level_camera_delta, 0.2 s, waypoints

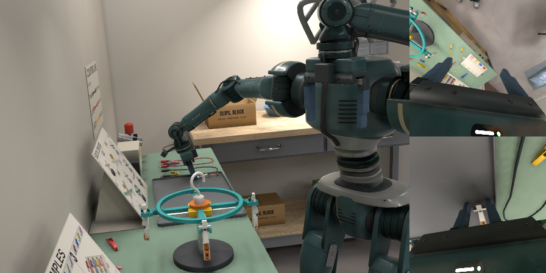R -89 618 1891, 26 96 4, -16 1 99, 34. L 249 204 936, 0 100 0, 63 0 -77, 110. Base. Camera 1476, -2 23 97, 100 7 0

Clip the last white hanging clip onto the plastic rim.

R500501500500500500500 L499500500500500500500 B500500500
